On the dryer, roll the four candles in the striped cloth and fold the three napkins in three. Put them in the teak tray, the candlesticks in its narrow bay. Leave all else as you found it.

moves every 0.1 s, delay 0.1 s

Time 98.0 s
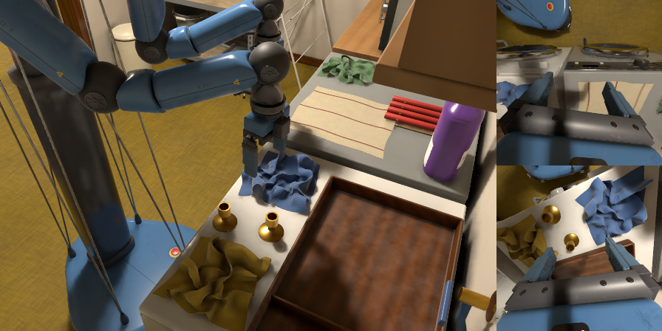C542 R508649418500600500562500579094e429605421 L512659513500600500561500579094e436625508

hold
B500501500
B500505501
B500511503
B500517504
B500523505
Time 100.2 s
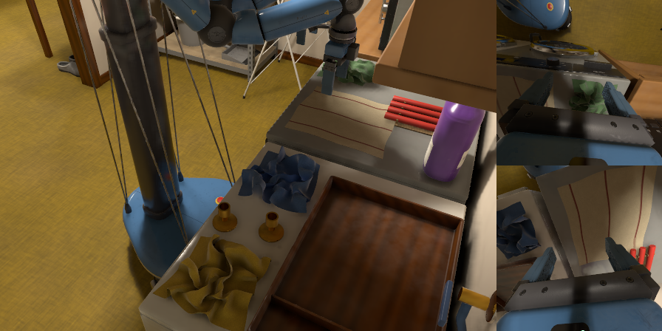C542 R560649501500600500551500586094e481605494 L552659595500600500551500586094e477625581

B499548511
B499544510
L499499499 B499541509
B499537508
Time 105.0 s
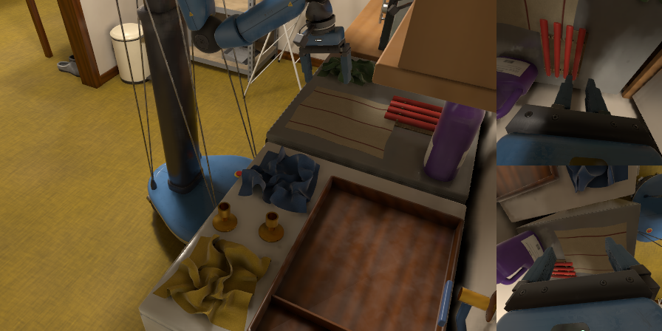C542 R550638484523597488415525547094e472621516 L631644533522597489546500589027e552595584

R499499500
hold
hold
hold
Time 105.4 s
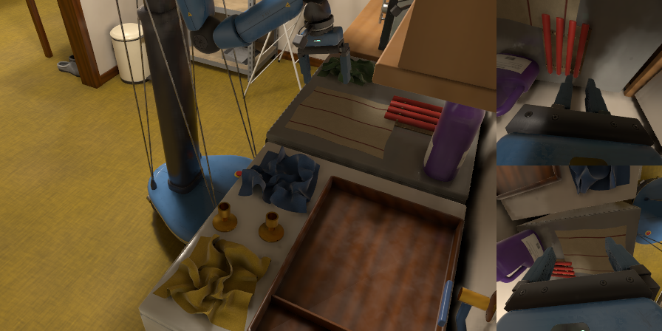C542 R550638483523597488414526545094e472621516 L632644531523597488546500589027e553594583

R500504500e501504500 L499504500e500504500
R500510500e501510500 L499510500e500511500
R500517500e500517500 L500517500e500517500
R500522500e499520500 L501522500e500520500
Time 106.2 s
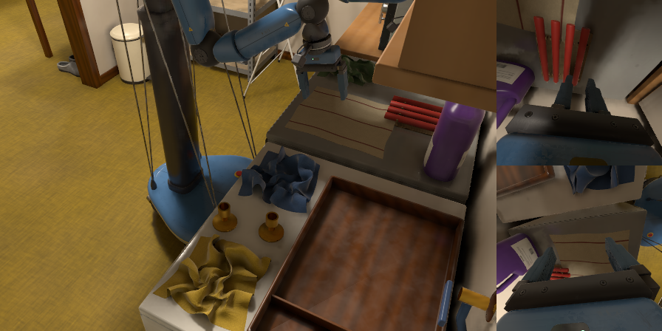C542 R550651483523597488414526545094e471632516 L632657531523597488546500589027e553605583

R500520500e501521500 L500520500e500521500
R500520500e501521500 L500520500e500521500
R500521500e500521500 L500521500e500521500
R500521500e500521500 L500521500e500521500
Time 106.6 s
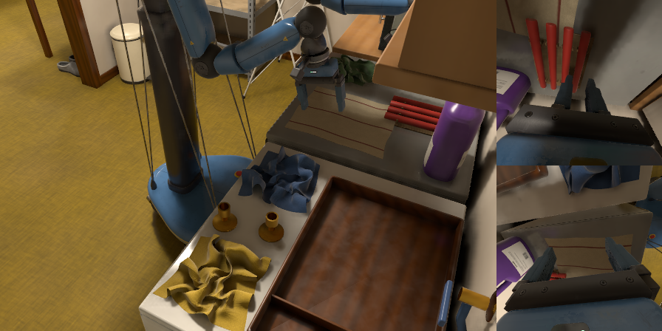C542 R550660483523597488415526545094e471642516 L632666531523597488546500589027e553614583

R500519501e501521500 L499519500e500521500
R500515501e503520499 L499515501e500521500
R499509500e503514499 L500509501e500515500
hold
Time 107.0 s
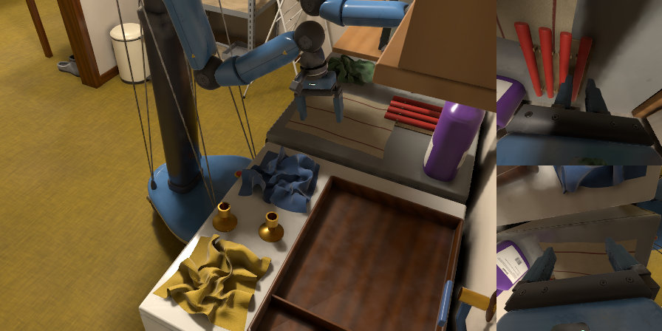C542 R550668483523597488415526545094e472651516 L632674531523597488546500589027e553624583

L500499500
hold
hold
hold
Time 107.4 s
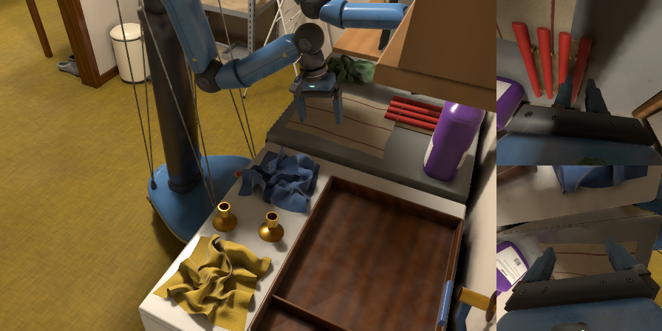C542 R550669483523597488415526545094e472652516 L632675531523597488546500589027e553625583

L500501499
L501503499
L501505499
L501505499
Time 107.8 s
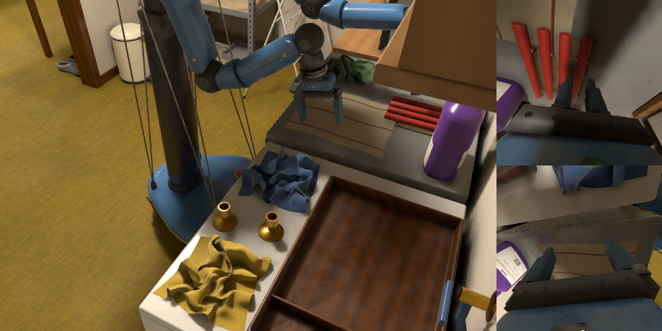C542 R550669483523597488415526545094e472652516 L633675531523597488546500589027e553625583

L501505499
L501505499
L502505499
L501505499500501500500
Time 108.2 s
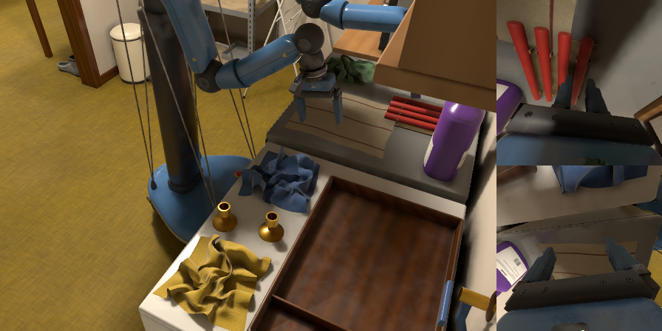C542 R550669483523597488415526545094e472652516 L633678530523597488546500589027e554624582

L501505499
L500505499
L500505500
L500505500
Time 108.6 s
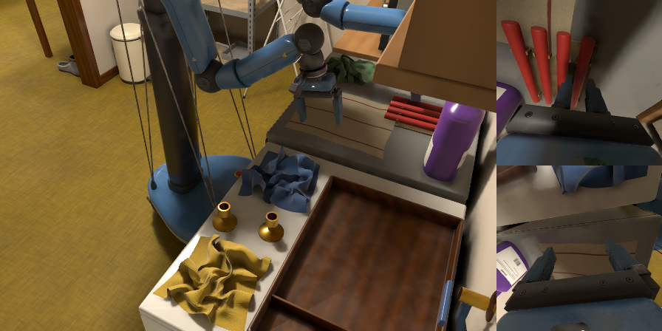C542 R550669483523597488415526545094e472652516 L634680530523597488547500588027e554624582

L500505500
L500505500
L500505500
L500505500
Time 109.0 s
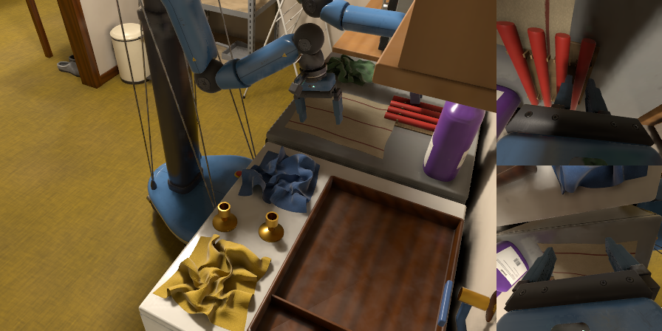C542 R550669483523597488415526545094e472652516 L634683530523597488547500588027e554623582

L500505500
L500506500
L500505500
L500504500
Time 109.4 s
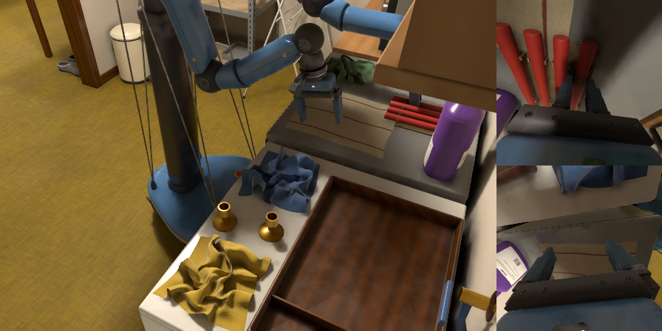C542 R550669483523597488415526545094e472652516 L634685530523597488547500588027e554623582

L500504500
hold
hold
hold
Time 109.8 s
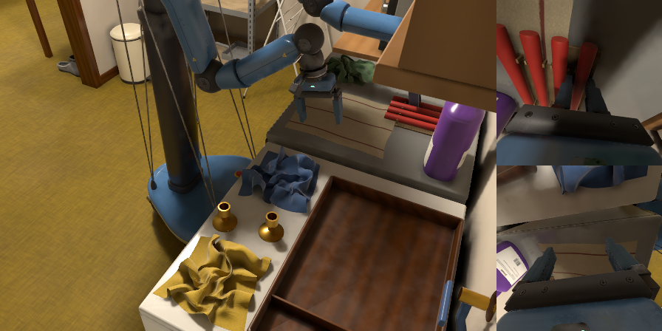C542 R550669483523597488415526545094e472652516 L634687530523597488547500588027e555623582

L499500500500500500496
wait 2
L500499500500500500496
hold
L500499500500500500496
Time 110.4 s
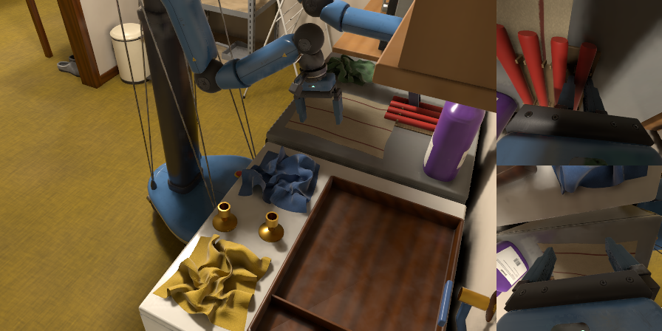C542 R550669483523597488415526545094e472652516 L634687530523597488547500588020e554623582

hold
hold
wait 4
L500493500
L500486500
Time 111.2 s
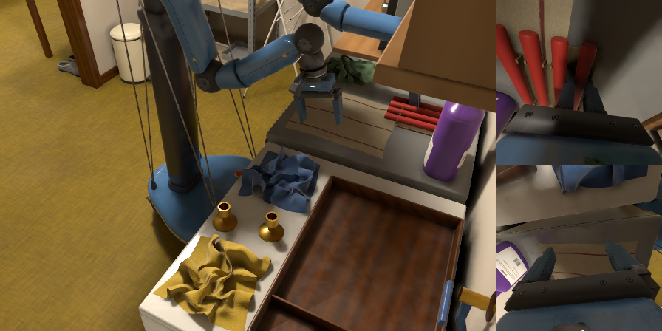C542 R550669483523597488415526545094e472652516 L634687530523597488547500588020e555623582

L499481500500501500500
L497481501500502500500
L488484502500506500500
L478488503500510500500
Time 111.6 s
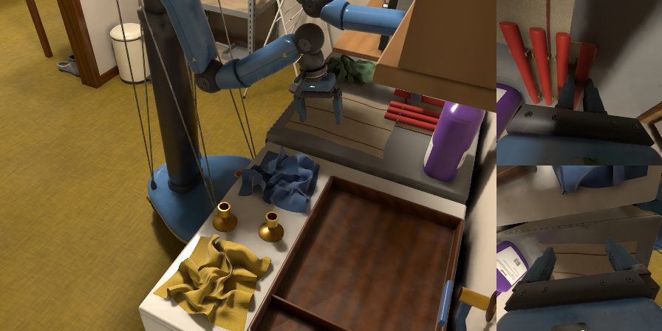C542 R550669483523597488415526545094e472652516 L633680530523597488548500588020e554624582

L469492503500511500500
L466495502500511500500
L469497500500513500500
L474499498500516500500
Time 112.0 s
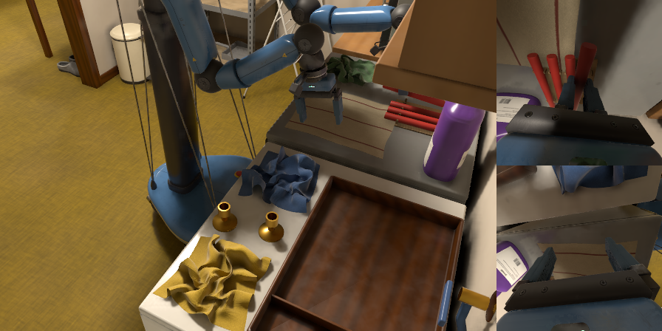C542 R550669483523597488414526545094e472652516 L621676531521596484561500579020e545634586

L478500497500517501500
L480501496500518501500
L481500494500518500500
L481500494500518500500
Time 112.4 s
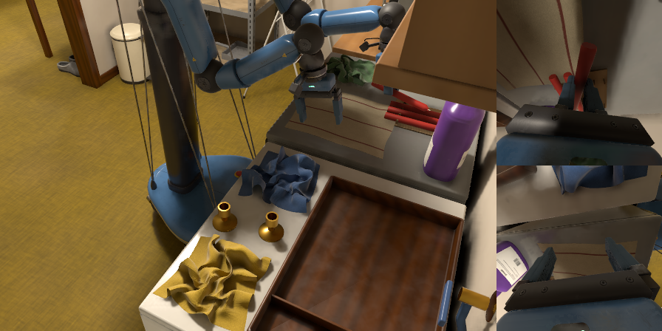C542 R550669483523597488415526545094e472652516 L611676530516597479579500561020e540638589

L482500494500518500500
L483500493500518500500
L483500493500518500500
L483500493500518500500
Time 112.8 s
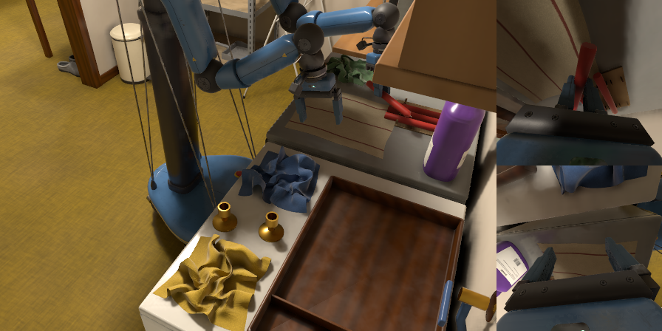C542 R549669483523597488415526545094e472652516 L603676527510597476593500537020e537640589

L483500494500518500500
L483500494500518500500
L484500495500518500500
L485500495500518500500
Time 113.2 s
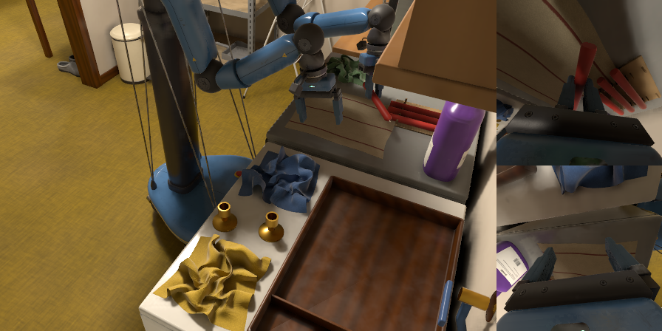C542 R550669483523597488415526545094e472652516 L596676524503597474600500510020e535641589

L484501496500518501500
L484501497500518501500
L484501499500518500500
L484502501500518500500
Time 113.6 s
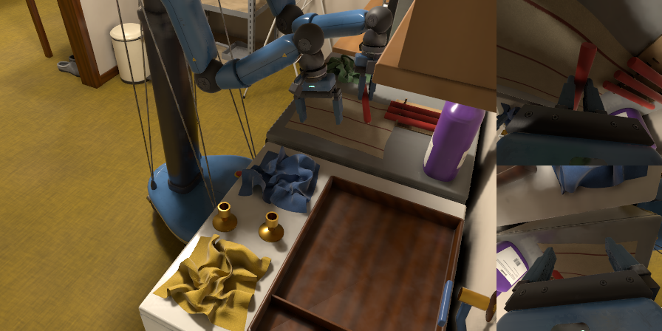C542 R550669483523597488415526545094e472652516 L589677522495597475598500482020e534641588

L484507503500518500500
L484512504500516500500
L490516502500510500500
L497518500500504500500
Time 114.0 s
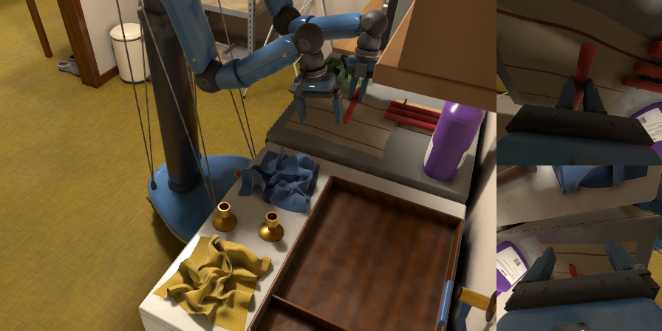C542 R550669483523597488415526545094e472652516 L582680523489597477590500457020e531643589

L500516500
L500511501
L500505501
hold
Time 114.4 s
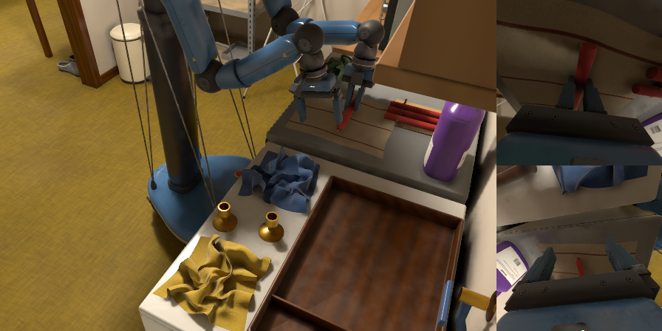C542 R550669483523597488415526545094e472652516 L581686523488597478589500453020e530644590

hold
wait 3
L500500500
L500501500
L500502500
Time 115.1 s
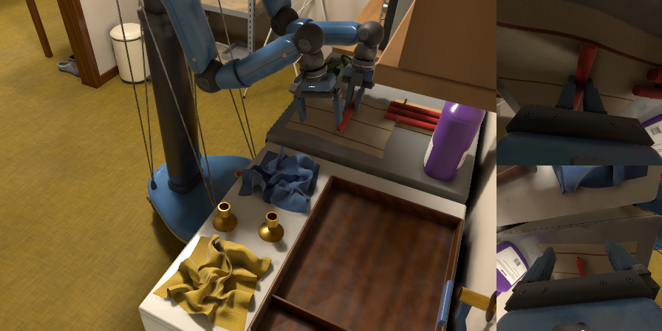C542 R550669483523597488415526545094e472652516 L581687523488597477589500454020e530644590

L499503500
L499503500
hold
L500501500
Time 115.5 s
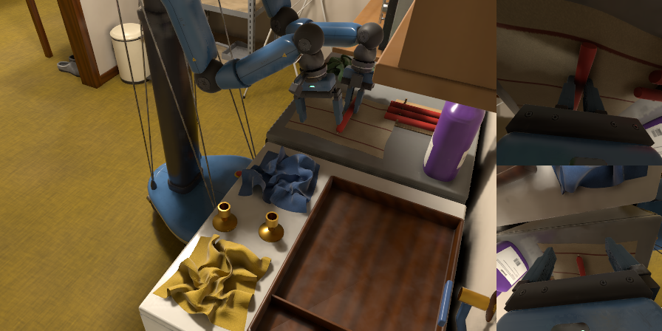C542 R550669483523597488415526545094e472652516 L581688523488597477589500454020e530644590

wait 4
L500501500500500500510
L500501500500500500504
hold
hold
